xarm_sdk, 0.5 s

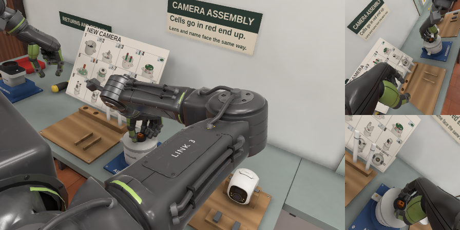R 436 137 109, 1 4 -100, 98 21 2, 28, tips 15 23 124, 21 66 126, 4 66 125, -12 59 122, -28 61 109. L 313 407 236, 0 1 -100, -92 39 0, 15, tips 15 -26 124, 15 -68 126, 6 -43 74, -10 -40 66, -21 -39 60. Base. Camera 26 -361 608, 61 56 -55, 71 -70 7
right.set_servo_cartesian([436.0, 136.6, 108.6, 179.1, -2.1, 102.4])
right.set_gripper_position(244)
right.move_thumb(15.0, 23.0, 124.3)
right.move_index(20.9, 65.5, 125.8)
right.move_middle(4.1, 65.7, 125.3)
right.move_ring(-12.4, 58.9, 121.8)
right.move_little(-27.8, 61.3, 109.2)
left.set_servo_cartesian([313.5, 407.1, 235.8, 179.8, 0.3, -112.7])
left.set_gripper_position(134)
left.move_thumb(14.7, -25.6, 124.4)
left.move_index(15.0, -68.0, 125.5)
left.move_middle(5.9, -43.4, 74.3)
left.move_ring(-9.9, -40.0, 66.0)
left.move_little(-21.3, -38.8, 59.6)
base.move(0.0, 0.0, 0.0)

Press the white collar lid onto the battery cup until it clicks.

right.set_servo_cartesian([435.4, 136.5, 99.0, 179.0, -2.1, 102.4])
right.set_gripper_position(112)
right.move_thumb(16.1, 39.8, 120.4)
right.move_index(20.2, 54.4, 122.8)
right.move_middle(3.8, 60.5, 124.2)
right.move_ring(-12.4, 59.3, 121.8)
right.move_little(-27.8, 61.2, 109.2)
left.set_servo_cartesian([313.0, 406.9, 236.2, 179.8, 0.3, -112.8])
left.set_gripper_position(136)
left.move_thumb(14.6, -25.7, 124.4)
left.move_index(14.8, -67.9, 125.5)
left.move_middle(5.7, -43.5, 74.5)
left.move_ring(-10.0, -39.9, 65.9)
left.move_little(-21.0, -38.8, 59.6)
base.move(0.1, 0.1, 0.0)
